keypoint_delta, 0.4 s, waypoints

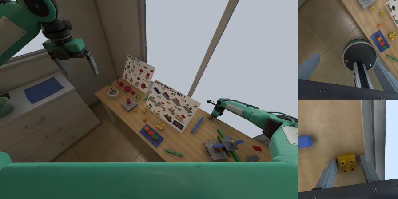R 572 810 463, 0 100 -1, 64 1 77, 48. L -286 249 357, 0 100 0, 100 0 0, 110. Base. Camera 827, 0 77 64, 100 0 0

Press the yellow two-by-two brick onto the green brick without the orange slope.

R500501500526501531474501470 L500500500 B500500500
